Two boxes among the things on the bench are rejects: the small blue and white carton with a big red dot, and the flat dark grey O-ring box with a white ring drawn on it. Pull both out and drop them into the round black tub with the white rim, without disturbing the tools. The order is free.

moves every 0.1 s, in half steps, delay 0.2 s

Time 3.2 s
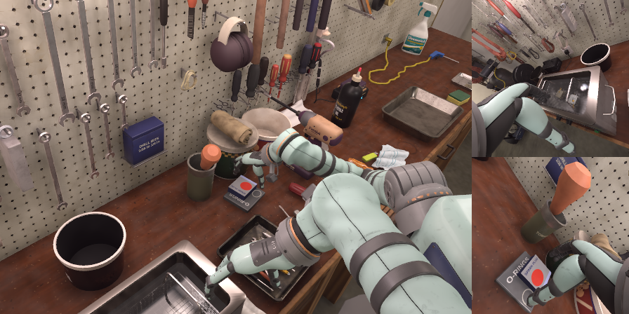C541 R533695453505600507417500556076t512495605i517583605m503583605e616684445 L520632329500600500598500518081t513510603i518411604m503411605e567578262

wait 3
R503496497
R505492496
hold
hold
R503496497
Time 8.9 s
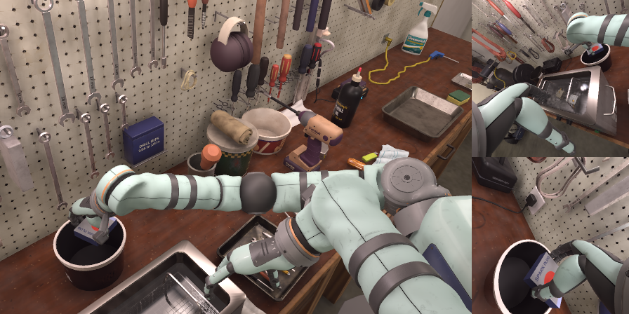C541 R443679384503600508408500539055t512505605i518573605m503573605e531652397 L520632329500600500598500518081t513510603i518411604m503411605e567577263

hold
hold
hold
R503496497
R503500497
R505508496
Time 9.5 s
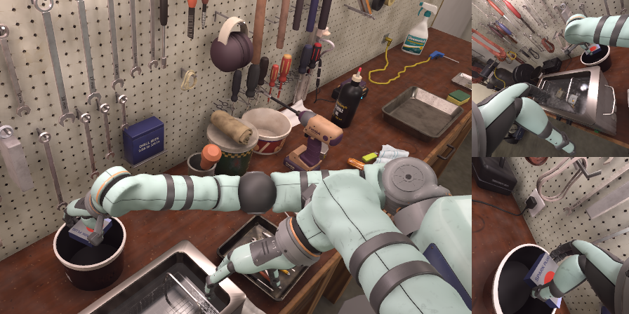C541 R441679383502600508408499539055t512505605i518573605m503573605e531651396 L520632329500600500598500518081t513510603i518411604m503411605e567577263

R506520498
R504534499
R504544499
R504550499
R504552499
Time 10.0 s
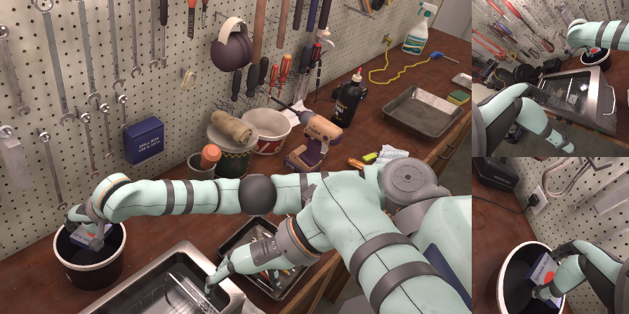C541 R441686383502600508408499539055t512505605i518573605m503573605e532654396 L520632329500600500598500518081t513510603i518411604m503411605e567577263

R504550499
R506550498
R506548498501498502500
R503540497
R504524499
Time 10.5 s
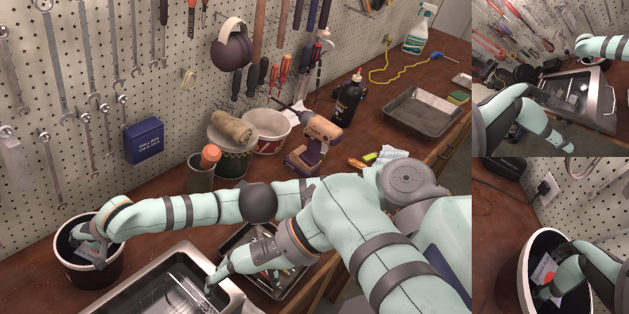C541 R441701383502600508408499539055t512505605i518573605m503573605e533659395 L520632329500600500598500518081t513510603i518411604m503411605e567577263

R504510499t501506500i500496500m500498500
R504504499t500501500i500499500m500499500
R504500499t500499500i500501500m500501500
Rt500499500i500502500m500502500
Rt500498500i500503500m500503500
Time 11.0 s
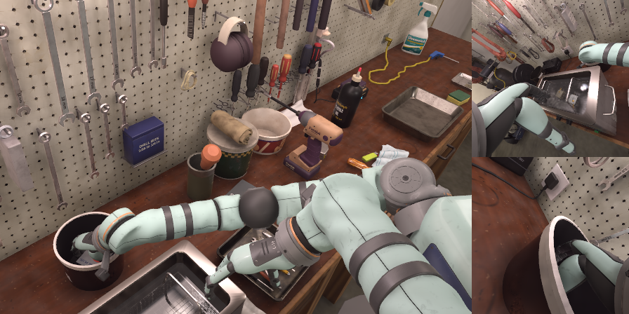C541 R441707383502600509408498538057t513504605i518573605m503573605e534660394 L520632329500600500598500518081t513510603i518411604m503411605e567577263

Rt500498500i500503500m500503500
Rt500494500i500506500m500506500
Rt500496500
hold
R506496498
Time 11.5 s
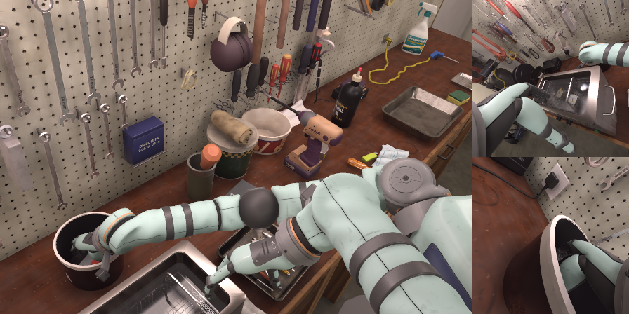C541 R441707383502600509408498538064t512501605i518577605m503578605e534660394 L520632329500600500598500518081t513510603i518411604m503411605e567577263

hold
hold
R504484499
R504470499
R504452499e493484511
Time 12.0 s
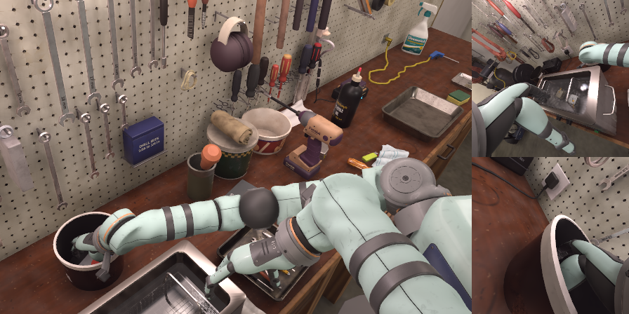C541 R441707383502600509408498538070t512498605i518581605m503581605e534660394 L520632329500600500598500518081t513510603i518411604m503411605e567578263

R504432499t500496500i500504500m500503500
R504412499t500491499i500509499m500509500
R504402502t500486495i500513495m500514497
R513414515497502500500t500486494i500513494m500515495
R525436534
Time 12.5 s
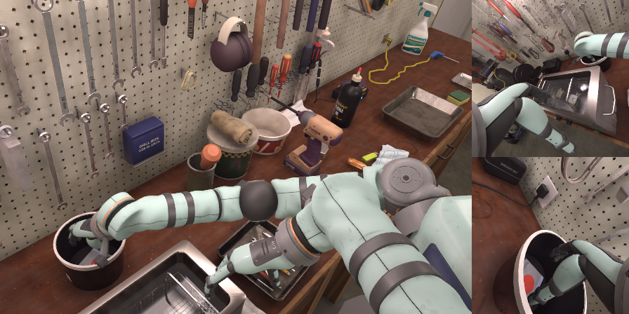C541 R441693383502600509408498538077t512494605i518585605m503584605e532656397 L520632329500600500598500518081t513510603i518411604m503411605e567578263

R539466559494502499500
R551494580492502499500
R565512581492502499500
R577522571493502498500e556550576
R591524547493502498500
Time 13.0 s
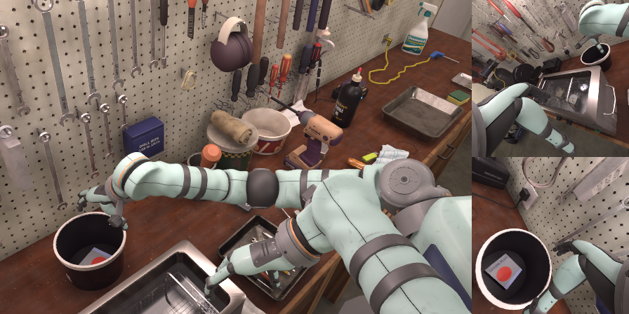C541 R451680398501600503408500540080t512481599i518598599m503599600e539663414 L520632329500600500598500518081t513510603i518411604m503411605e567578263

R603522521493504498500
R607520497495504497500
R608520483496504495500
R607520479496504495500
R607520481497504497500
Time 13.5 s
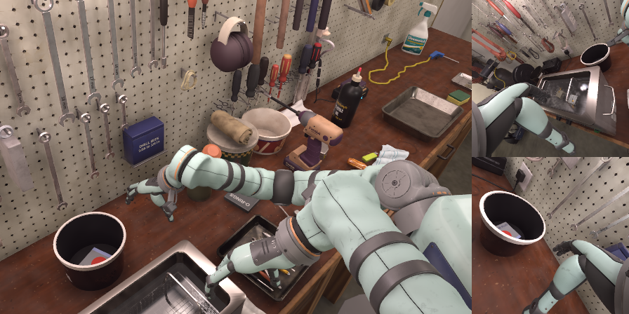C541 R474686406501600498409502541080t512481599i518598599m503599600e554675426 L520632329500600500598500518081t513510603i518411604m503411605e567578262

R605520501497504497500
R603520524499506498500
R598518543499508498500
R591518559500508497500
R582518570502506499500
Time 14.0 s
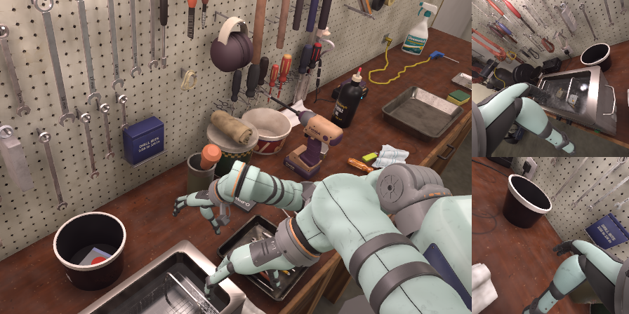C541 R505692407501600495411503546080t512481599i518598599m503599600e579689434 L520632329500600500598500518081t513510603i518411604m503411605e567578263

R574516576503506500500
R568516581503508500500
R563514585504508499500
R559512589504508499500
R555512587503508500500
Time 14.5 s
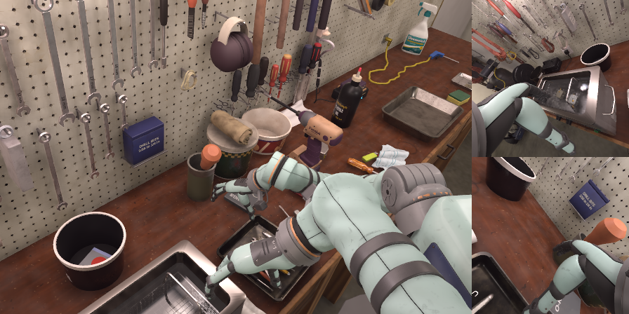C541 R524696426501600496414502551080t512481599i518598599m503599600e603688442 L520632329500600500598500518081t513510603i518411604m503411605e567578262

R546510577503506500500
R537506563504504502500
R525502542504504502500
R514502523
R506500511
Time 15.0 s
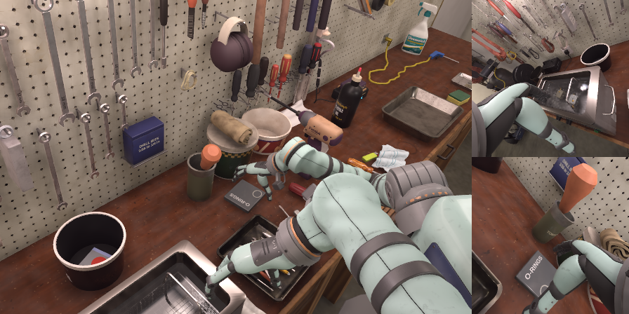C541 R537700448500600499417500556080t512481599i518598599m503599600e624685443 L520632329500600500598500518081t513510603i518411604m503411605e567578262

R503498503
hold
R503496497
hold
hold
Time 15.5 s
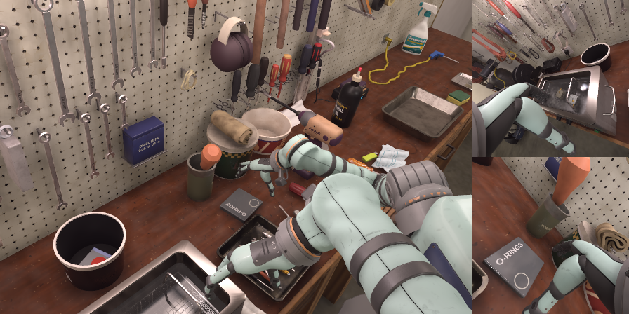C541 R538700452500600500418500557080t512481599i518598599m503599600e626685443 L520632329500600500598500518081t513510603i518411604m503411605e567578262

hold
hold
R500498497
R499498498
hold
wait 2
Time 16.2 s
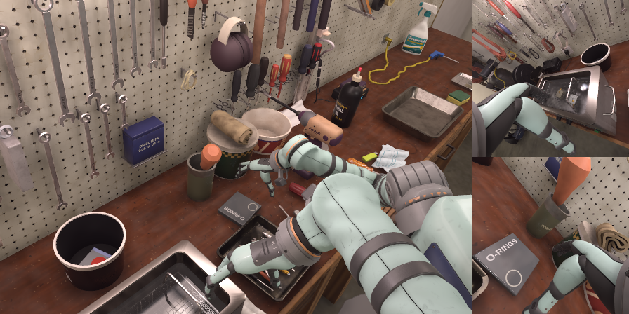C541 R538700452500600500418500557080t512481599i518598599m503599600e626685443 L520632329500600500598500518081t513510603i518411604m503411605e567578262

R502496496500496500500t501496497i500505496m500504496
R501496494500492500500t500495496m500505496
R501498494503486500500
R499500493503480500500e505502496
R498500491503474500500
R495500491504468502500
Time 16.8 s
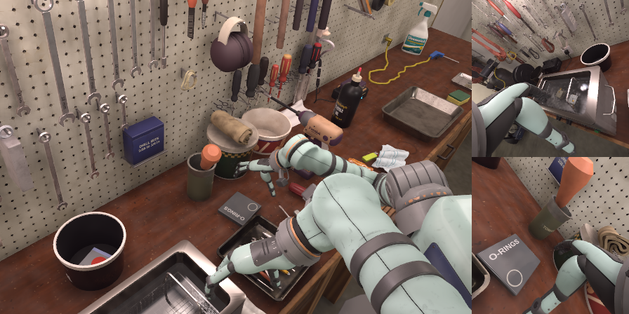C541 R538700451500600501414500551080t513476595i518602596m503603597e627684443 L520632329500600500598500518081t513510603i518411604m503411605e567578262

R495500491504466502500
R497500490504466502500
R497502490504466502500
R495502488504464502500
R495500488504464502500
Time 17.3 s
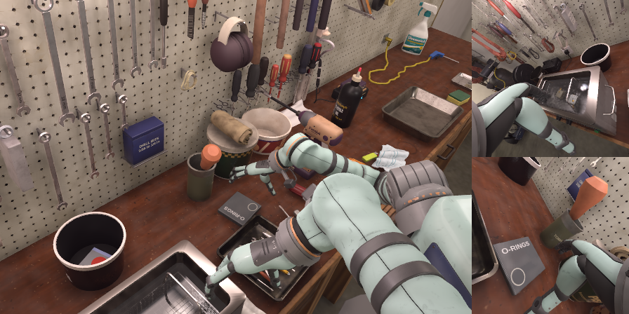C541 R536701449498600504403497524080t513475595i518603595m503604596e629683444 L520632329500600500598500518081t513510603i518411604m503411605e567578262

R495502488504464502500
R497502490506464501500e497496505
R497502490506464501500e492496506
R495502488503466500500e492494509
R495502488503466500500e489492509
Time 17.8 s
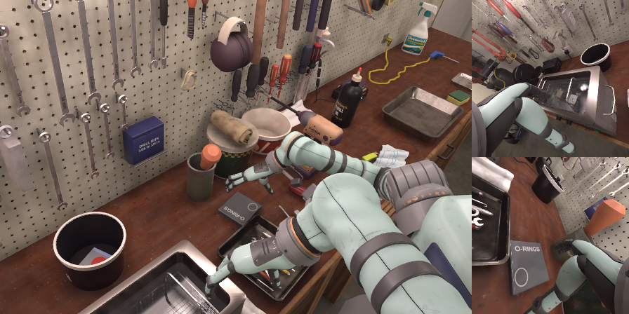C541 R534703447495600508401496486080t513475595i518603595m503604596e629680446 L520632329500600500598500518081t513510603i518411604m503411605e567578262

R495502491504464502500e489494509
R495502491504464502500e488494507
R497504490504466502500
R497504490506466501500
R497506490506464501500
